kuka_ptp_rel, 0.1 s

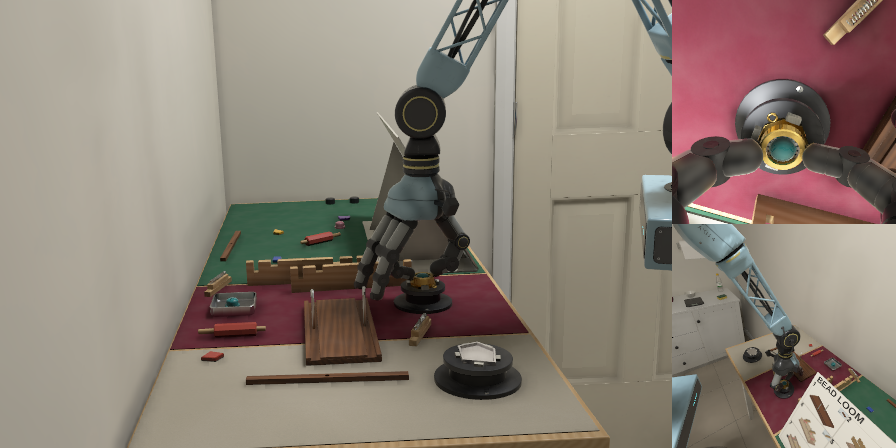R joints -38 26 -15 126 14 30 -28, 522 218 50, 0 1 -100, 76 65 0, 30, tips 0 -28 158, 30 97 176, 0 25 160, -30 100 175. Torso joints 488. Base. Camera 225 1454 468, 33 -91 -25, -94 -33 -4

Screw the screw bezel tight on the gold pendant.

PTP_REL {A1 -1.08, A2 0.30, A3 -1.16, A4 -0.27, A5 0.54, A6 0.49, A7 3.98}
GRIP(14.8)
